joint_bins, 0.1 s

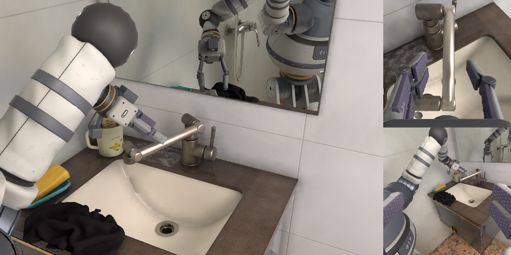R joints 144 75 75 123 3 -49 120, 292 -86 1126, -10 99 -7, 97 8 -21, 120. L joints 154 14 -75 110 101 -67 -116, 351 588 919, 68 18 -71, 26 -97 0, 60. Torso joints 399. Camera 176 -236 1353, 28 85 -45, 95 -31 0

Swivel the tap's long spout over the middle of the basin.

128 128 128 128 128 128 128 255 126 130 131 127 131 129 126 127 128
